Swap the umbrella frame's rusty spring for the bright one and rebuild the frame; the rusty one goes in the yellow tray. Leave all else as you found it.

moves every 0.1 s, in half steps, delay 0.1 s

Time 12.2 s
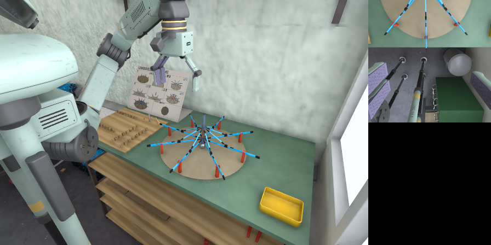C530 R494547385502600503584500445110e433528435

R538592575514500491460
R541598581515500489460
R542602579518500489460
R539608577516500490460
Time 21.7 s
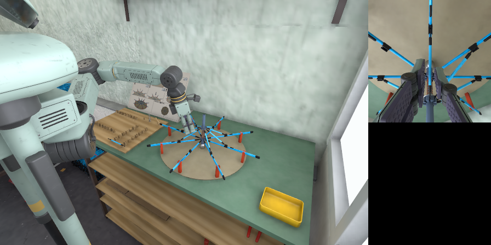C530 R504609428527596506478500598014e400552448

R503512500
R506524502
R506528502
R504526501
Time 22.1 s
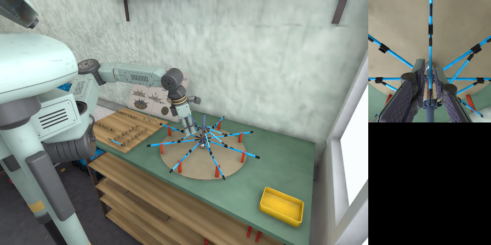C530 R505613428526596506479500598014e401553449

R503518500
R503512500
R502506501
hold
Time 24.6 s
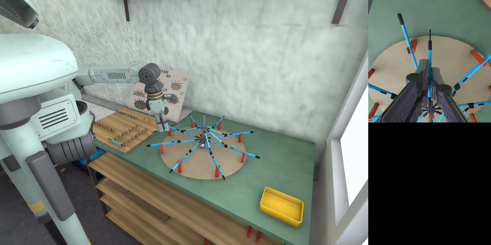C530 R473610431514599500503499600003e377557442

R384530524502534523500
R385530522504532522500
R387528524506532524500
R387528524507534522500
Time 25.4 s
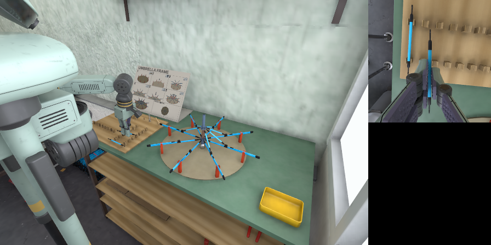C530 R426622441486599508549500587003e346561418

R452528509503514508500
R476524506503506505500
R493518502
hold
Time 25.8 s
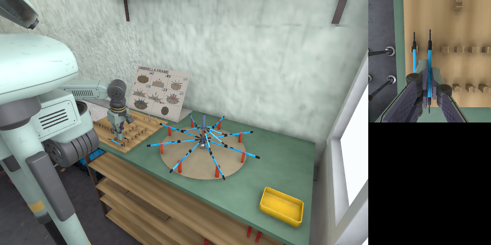C530 R420627442483598511554500584003e342564414

R500502500500502500500
hold
R500500500500500500500
R500504500
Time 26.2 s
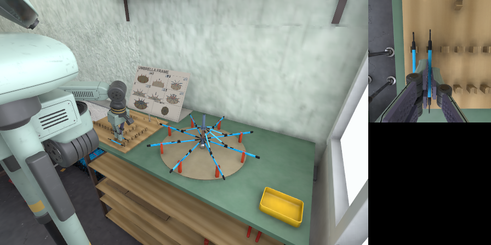C530 R420628442483598511554500584003e342564414

R499514502
R499522502
R499522502
R500520500
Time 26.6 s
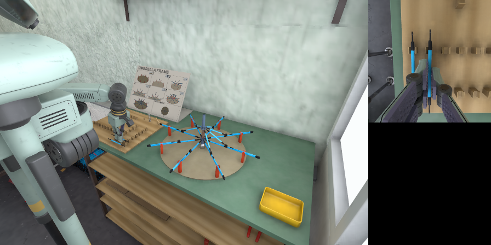C530 R419631442482598511554500584003e342565415

R500514500
R500508500
hold
hold
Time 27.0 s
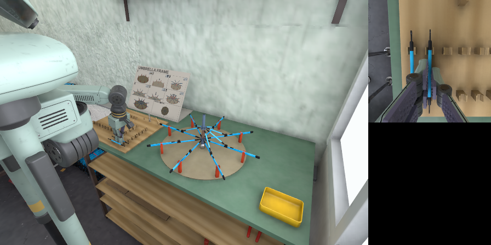C530 R419633442483598511554500584003e342566415

hold
R500500500500500500500
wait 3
R500500500500500500510
R500500500500500500508
hold
hold
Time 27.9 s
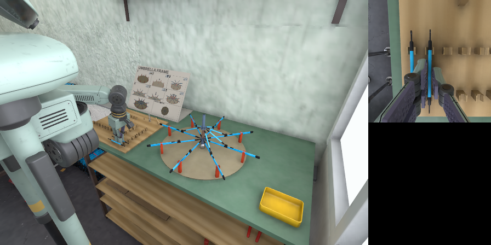C530 R419633442483598511554500584014e342566415

R500498500
R500488500
R504474501
R516456500498500499500
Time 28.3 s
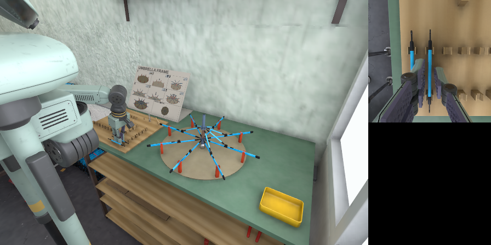C530 R419632442483598511554500584014e342566414

R537446500497500495500
R569446499494500492500
R596456499491500486500
R618464499490502484500
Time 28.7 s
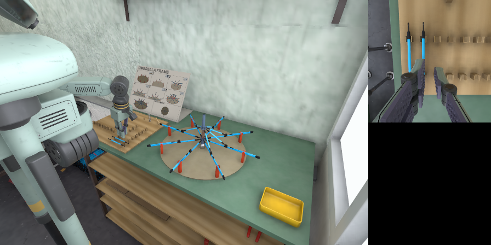C530 R429621442487599508554500584014e350560423

R626470498489500482500
R629474498489500482500
R630476499487500481500
R629478498489500480500
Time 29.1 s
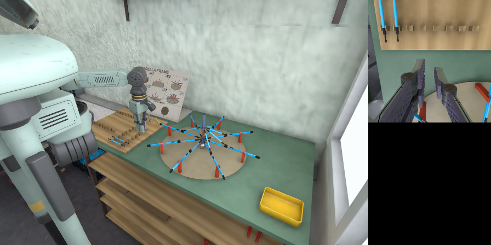C530 R455614442499600501554500584014e368559438

R633476496489500480500
R629476498490500481500
R629478498489500482500
R620482499489500482500
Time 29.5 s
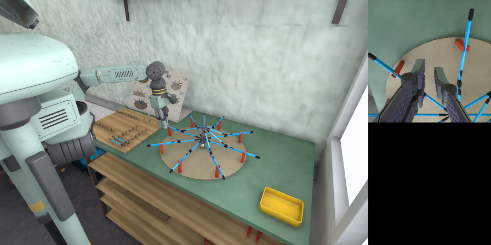C530 R479610441510599493554500584014e383560446

R606488500490500484500
R587496501493500486500
R562504501496498489500
R537512500
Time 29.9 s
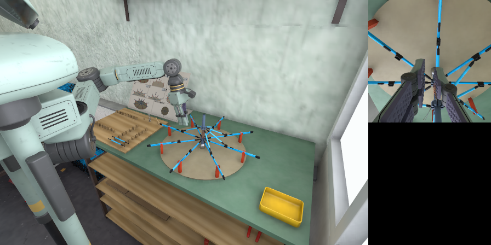C530 R503607441520597486554501584014e401563451

R516514500500500494500
R504510501
hold
hold
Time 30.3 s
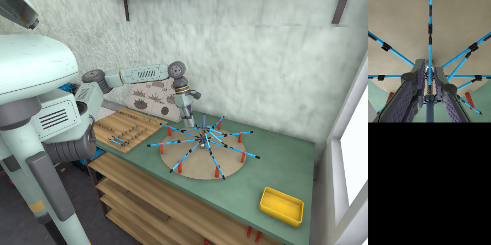C530 R506609441523596485554500584014e402564452

hold
R501512498
R504524498500498500500
R505532497
R504528498
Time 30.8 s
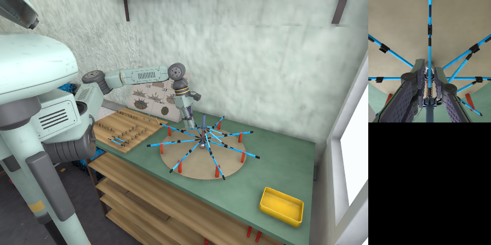C530 R506612441523596485554500584014e402565452

R503522497
R501514498500500500486
hold
hold
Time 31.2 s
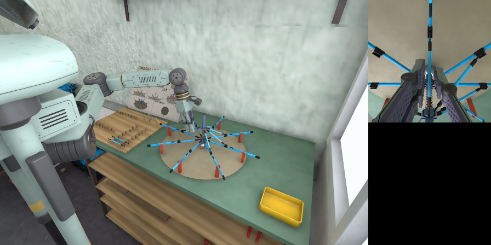C530 R507616440523596485554500584013e403567453

hold
hold
hold
R500498500
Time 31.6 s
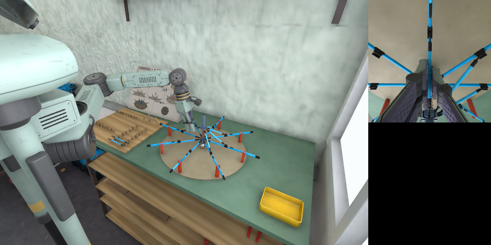C530 R507616440523596485554500584003e403567453

R500488500
R497476503
R484460510
R467450519
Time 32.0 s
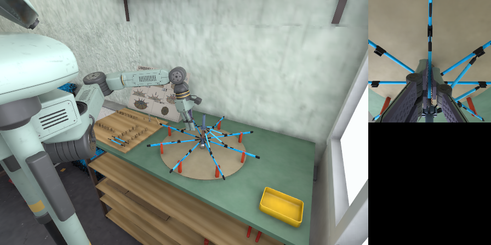C530 R507613441523596485554500584003e402565452

R443462522502500504500
R423482521503500508500
R400504514507500514500
R385518511511500518500
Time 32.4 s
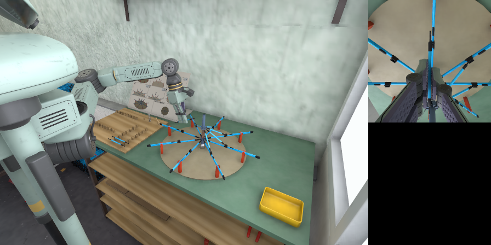C530 R496607445521597487553500585003e394563450

R370528506513502522500
R370530503513502522500
R370532503511500520500
R367532504513500522500
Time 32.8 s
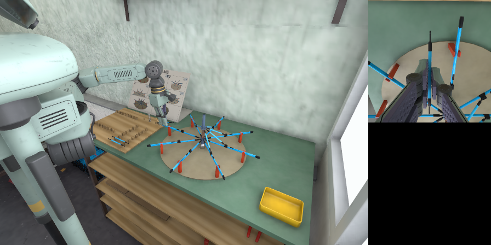C530 R471611446509599495554499584003e376561443

R370532503512500523500
R373532503512500523500
R378534503511500520500
R390532502511500518500
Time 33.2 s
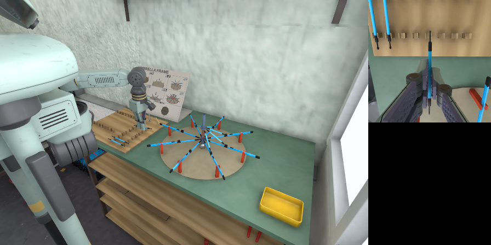C530 R444618447494600504554500584003e358560431

R411532502508500515500
R432532502506500511500
R459530501503500508500
R482522500
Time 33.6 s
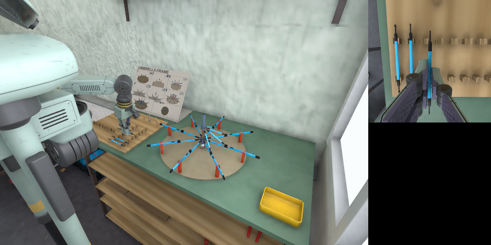C530 R425625447485598510554500584003e347562419

R497512500
hold
hold
hold
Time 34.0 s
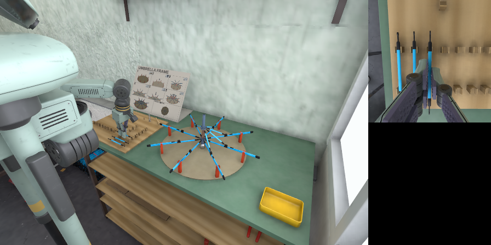C530 R423628447483598511554500584003e346562419

R500510500
R499518502
R500522500
R502518501
R500514500
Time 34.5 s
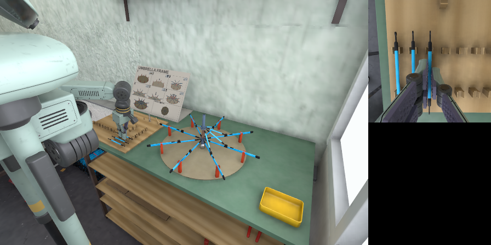C530 R423630447483598511554500584003e346564419

R500510500
hold
R500502500500500500510
R500500500500500500508
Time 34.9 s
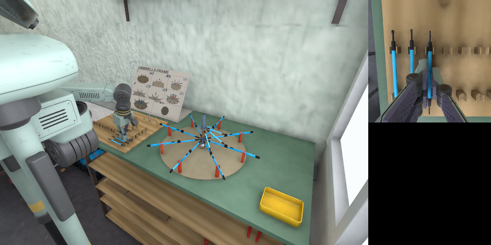C530 R423633447483598511554500584003e346565419

hold
hold
R500498500
R500490500
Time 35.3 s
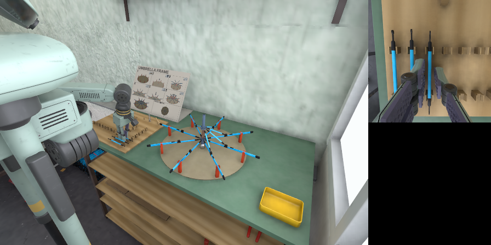C530 R423633447483598511554500584014e346565419

R502476501
R510458501500502500500
R526448501500506497500
R557448502495514493500
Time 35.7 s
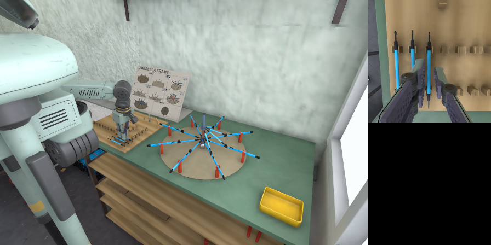C530 R423628447483598511555500584014e346562419

R585454503491520489500
R606466502489526488500
R618472502488528487500
R621478501488528487500
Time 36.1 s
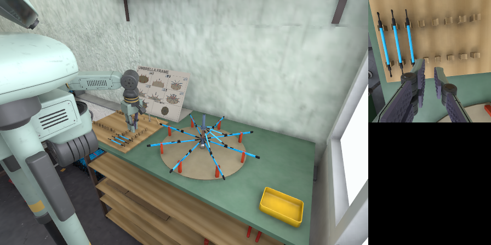C530 R442618448492599507567500574014e360560432

R622480503488528487500
R623480501488530487500
R623480501485530487500
R621480501484530488500
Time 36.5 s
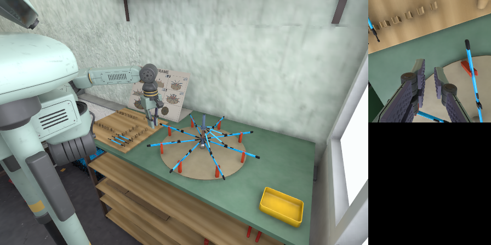C530 R468613448501600498581500559014e380562445

R623480501485530490500
R623480501485528490500
R622482503485528490500
R615484502485528493500
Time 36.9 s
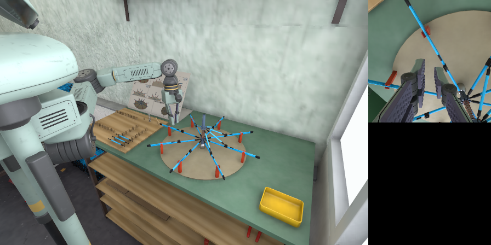C530 R493609448506599486591501541014e403564452

R605488501487526494500
R587496501488520495500
R567506502491514495500
R541514501495510496500
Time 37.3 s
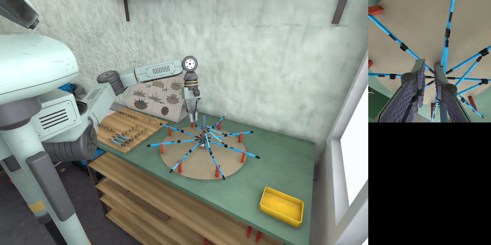C530 R511607448506597476597501526014e420566453

R517516502
R504510501
hold
R499500502500500500500
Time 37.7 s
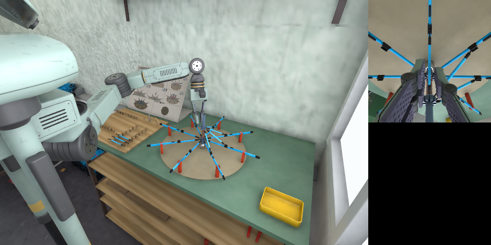C530 R517609449506596473598500521014e425568453

R499500502
hold
R500502500
R500512497
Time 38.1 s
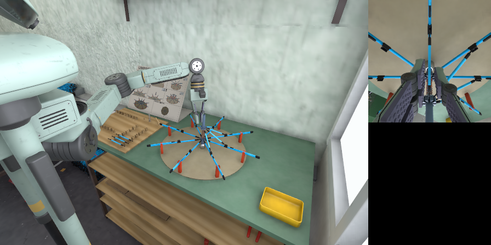C530 R517609449506596473598500521014e425568453

R500524497
R501530496
R501528496
R501520496
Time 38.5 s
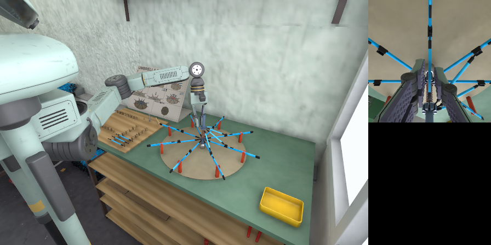C530 R517615448506596473598500521014e425571453

R500512497500498500486
R500506500
R500502500500500500500
hold
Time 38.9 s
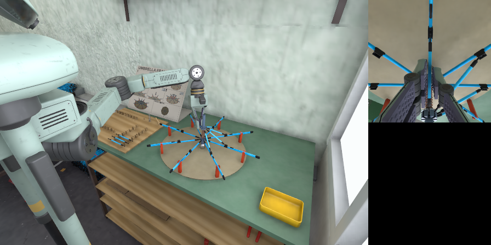C530 R517616448506596473598500522004e425572454

hold
hold
hold
R500490500
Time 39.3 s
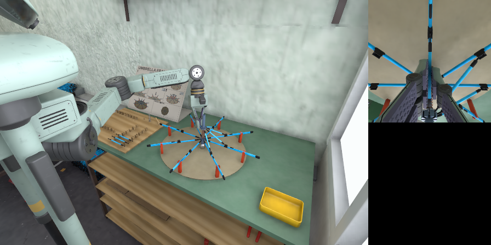C530 R517616448506596473598500522003e425572454

R499478502
R497460516
R492450530
R478458537502496501500
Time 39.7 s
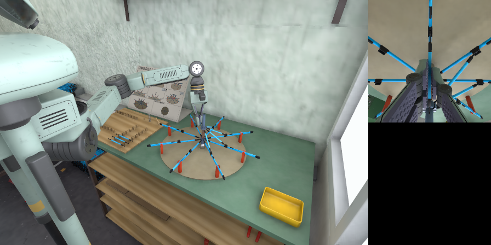C530 R516609451506596473598500522003e425568453

R464476532504492501500
R441492523509486502500
R417502513513480503500
R395512504515474505500
